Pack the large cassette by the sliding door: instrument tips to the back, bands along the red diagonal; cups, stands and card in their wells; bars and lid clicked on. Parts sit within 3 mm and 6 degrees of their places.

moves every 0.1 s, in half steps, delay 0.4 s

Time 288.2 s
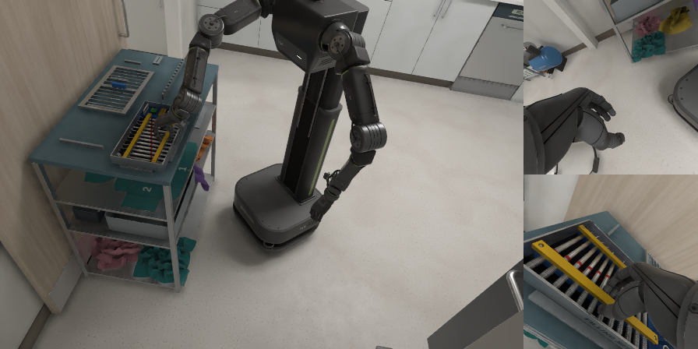C546 R435732512501600501401501516020t513523605i520554605m505556605r491536547l482535543e471656576 L596805492521597514580474554030t513482605i518439605m503440605r490439602l477438592e608685480

Ri500495500m500495500
Ri500494500m500495500
Ri500494500m500495500
Rm500495500
Rt500503499i499498499m500498499
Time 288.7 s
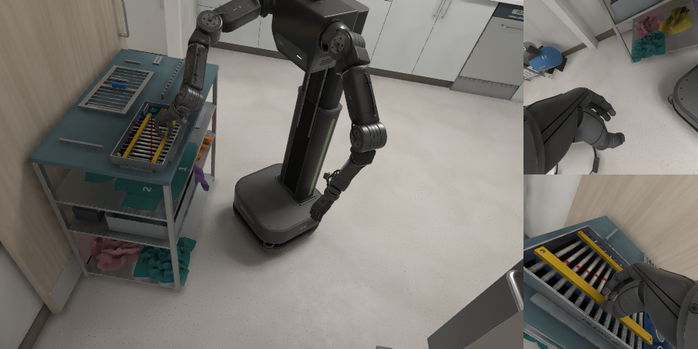C546 R435729511500600499401500514008t513529604i520548605m505550605r491533555l482532550e469653577 L596805492521597514580474554030t513482605i518439605m503440605r490439602l477438592e608685480

Rt501509498i498496498m500497498r500501499l500501499
Rt500504500i500499500m500498500r500500501l500500501
R499504504r500500501l500500501
R499512504t499501501r500500501l500500501
R502520502t500503501
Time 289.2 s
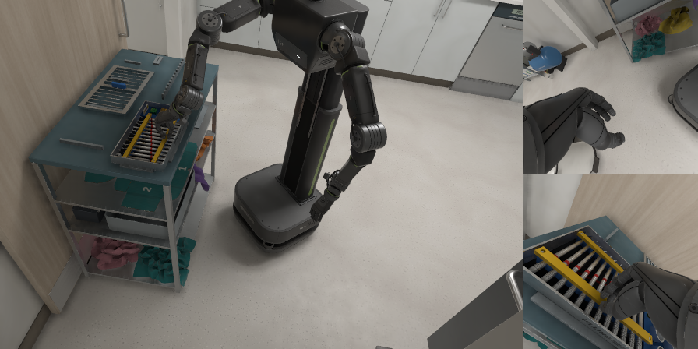C546 R435729511500600500401500514001t513529604i520542605m505544605r491533555l482532550e469653577 L596805492521597514580474554030t513482605i518439605m503440605r490439602l477438592e608685480

R502526502t500504500
R504528503
Rt501507497i499498499m500498499r500500499l500500499
R502526502t501513495i498495498m499495498r500500497l501500498
Rt502516494i497492497m499493497
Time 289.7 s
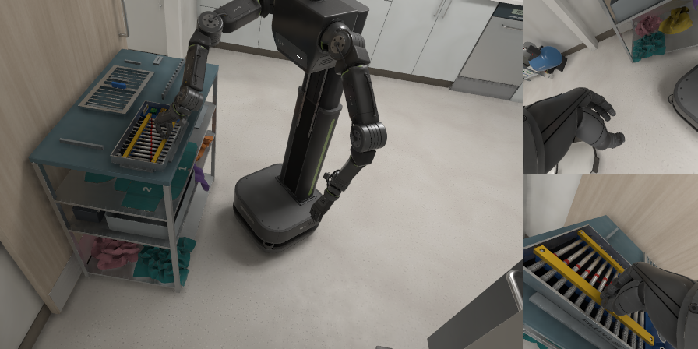C546 R435730511499600499401499514000t513532605i520541605m505541605r491534556l482533550e470654577 L596805492521597514580474554030t513482605i518439605m503440605r490439602l477438592e608685480

Rt502516494l501500498
Rr500500498l501500498
Ri498492497r500500498
Rr500500498l500500498
R503522505
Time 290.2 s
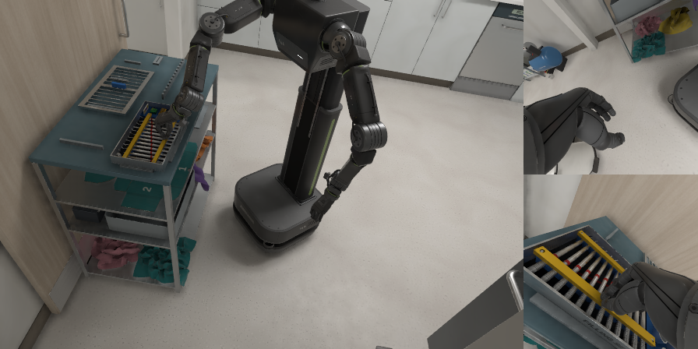C546 R435730511499600499401499514000t512533605i519540605m504539604r492534553l482533548e470655576 L596805492521597514580475554030t513482605i518439605m503440605r490439602l477438592e608685481

R503504505r500500498l500500498
R501480506
R493454517
R477432536t502514494r500500498l500500499
R452440572t501501500i502505502m501507502r500501500l500501500e444448569
R425466606t500477503i504527504m501530504r500500503l500500501e440458590
R406488629t500460501i502542502m501540503l500500505
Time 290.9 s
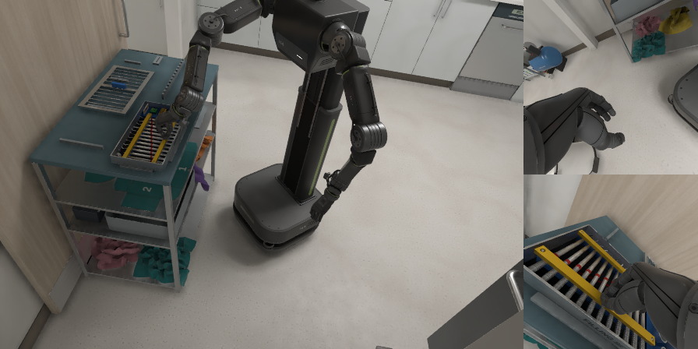C546 R435730511500600499401500514000t512534604i519539604m504538604r492534550l482533545e470655577 L596805492521597514580474554030t513482605i518439605m503440605r490439602l477438592e608685480

R397496637t500461499i500538499m500538499l500499504
R396498639498500500500i498526497m500523497r500500502
R398498639r500500502l500500502e467486608
R398498639e477486601
R398500641r500500502
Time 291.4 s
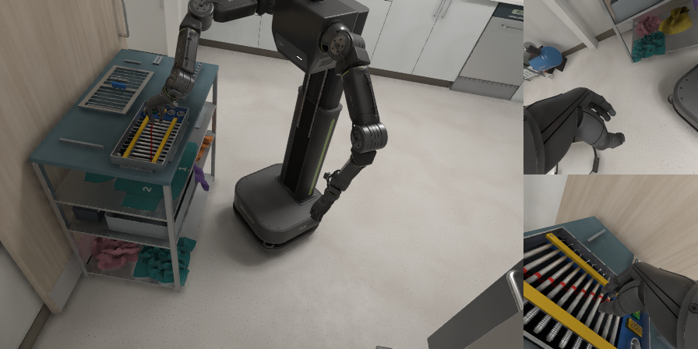C546 R424721526499600499401499514031t512517607i522559609m505563608r492534551l482533546e459646592 L596805492521597514580474554030t513482605i518439605m503440605r490439602l477438592e609685480

R396500639
R396500641
R396498641498500502500e497506571
R398498639e501504559
R401500634
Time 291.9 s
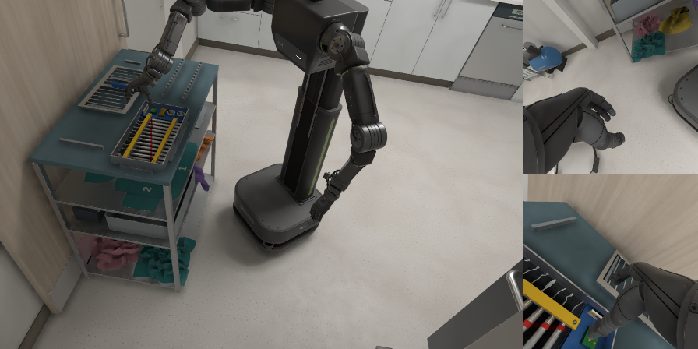C546 R402721554500600498401500514080t512493604i520585606m505586605r492533554l482533550e452643615 L596805492521597514580474554030t513482605i518439605m503440605r490439602l477438592e609685480

R409506623
R433524593
R458538559
R482534529
hold
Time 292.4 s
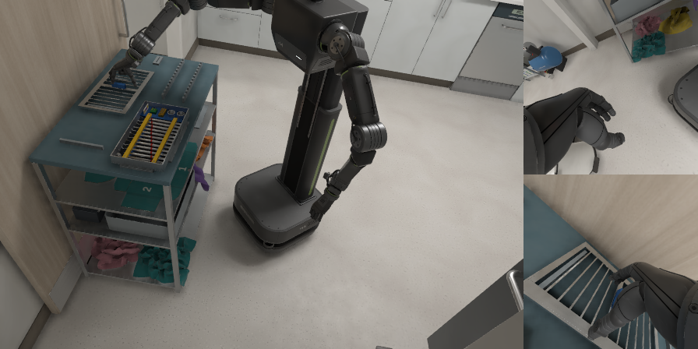C546 R381721582500600497401500514080t512493604i520585606m505586605r492533555l482533550e451644630 L596805492521597514580474554030t513482605i518439605m503440605r490439602l477438592e609685480

hold
R502500500
R502500500
hold
hold
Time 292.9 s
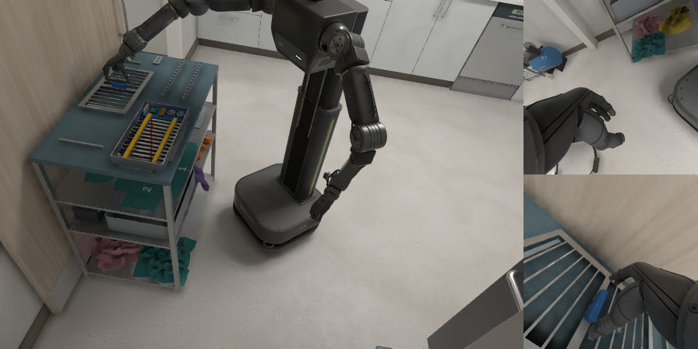C546 R371727594500600497401500514080t512493604i520585606m505586605r492533555l482533550e452650630 L596805492521597514580474554030t513482605i518439605m503440605r490439602l477438592e609685480

hold
hold
R504498499
hold
R502498498
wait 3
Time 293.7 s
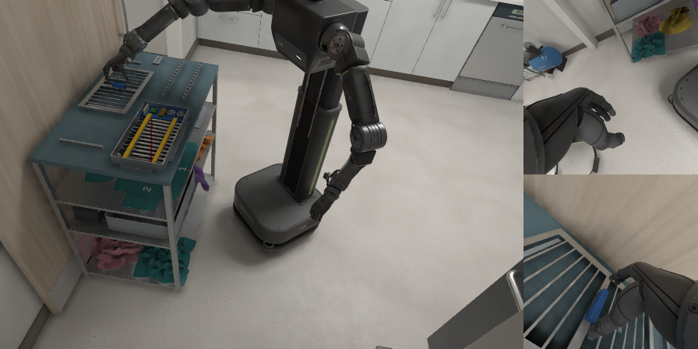C546 R371727594499600497401500514080t512493604i520585606m505586605r492533555l482533550e452650630 L596805492521597514580474554030t513482605i518439605m503440605r490439602l477438592e609685480

Rm500499500
Rt500499500i497501499m499488499
Rt500498500i495503499m499464487
Rt501497499i494504498m500455467
Ri495504498m501466461
Rm501485470
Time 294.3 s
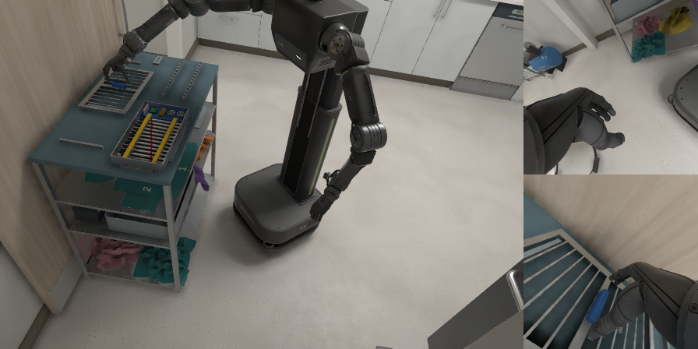C546 R371727594499600497401500514080t512493604i520585606m505585605r492533555l482533550e452650630 L596805492521597514580474554030t513482605i518439605m503440605r490439602l477438592e609685480

Rt500499500
hold
hold
hold
R504514503t500505501i500495500
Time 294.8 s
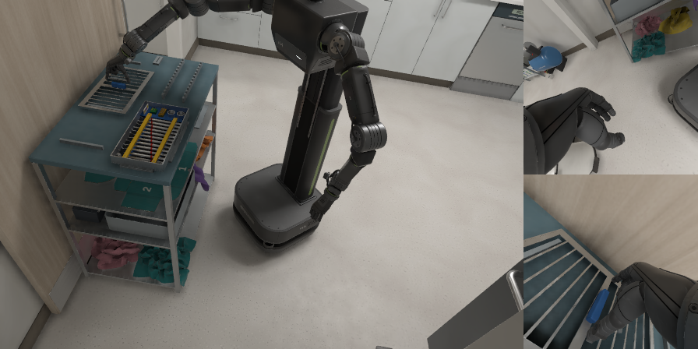C546 R371727594499600497401500514059t513490603i513585605m505537565r492533555l482533550e452650630 L596805492521597514580474554030t513482605i518439605m503440605r490439602l477438592e609685480

R503528505i500495500
R503540505i500497500
R503540505t500506501i500501499
R504528503t500505500i500503498
Ri500504498
Rt500503501i500503500m500500499
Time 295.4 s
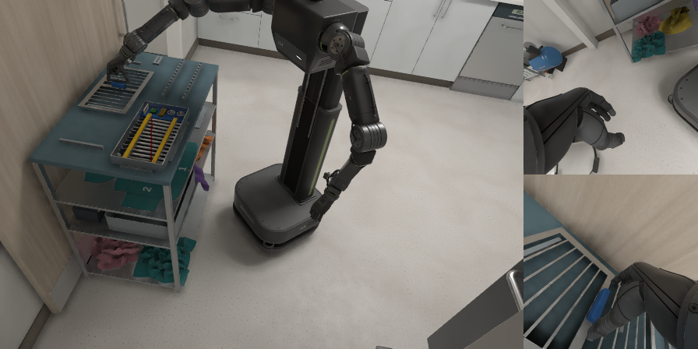C546 R371729594499600497401500514052t513493604i513580607m505536563r492533555l482533550e452652629 L596805492521597514580474554030t513482605i518439605m503440605r490439602l477438592e609685480

Rt500507501i500497500m500500498r500501498l501500498
Rt500509501i500494501m500500497r500500497
Rt500509501i500493501m500500497
Rt500508500i500494500m500500497r500500498l500500498
Rt500509500i500492500m500500497r500500498l500500498
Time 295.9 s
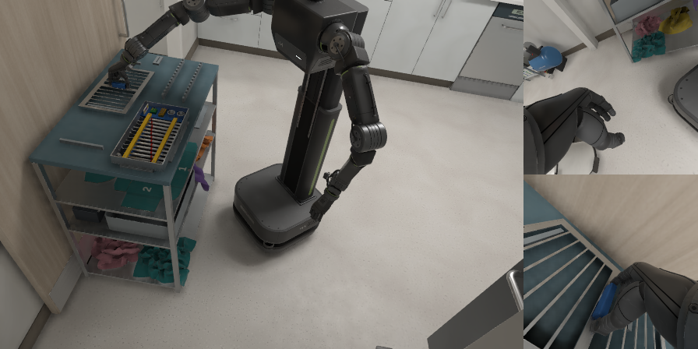C546 R371734594499600497401500514046t513499605i513579607m505536563r492533555l482533550e453655627 L596805492521597514580474554030t513482605i518439605m503440605r490439602l477438592e609685480

Rt500510500i500492500r500500498
R502490500t501511499i501491500m500500497r500500498l501501498
R502476500t501511499r500500498
R502452498m500500498r500500498l500500498
R505422497t500512499i500489499m500500498r500501498l500500498e493446527
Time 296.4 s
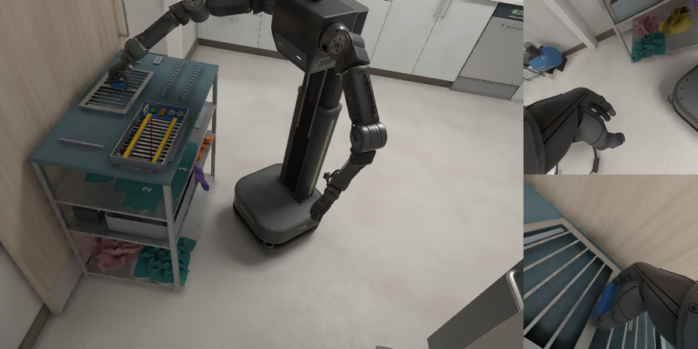C546 R372734594499600497401500514038t513505606i513574607m505537558r492534552l482533547e453656627 L596805492521597514580474554030t513482605i518439605m503440605r490439602l477438592e609685480

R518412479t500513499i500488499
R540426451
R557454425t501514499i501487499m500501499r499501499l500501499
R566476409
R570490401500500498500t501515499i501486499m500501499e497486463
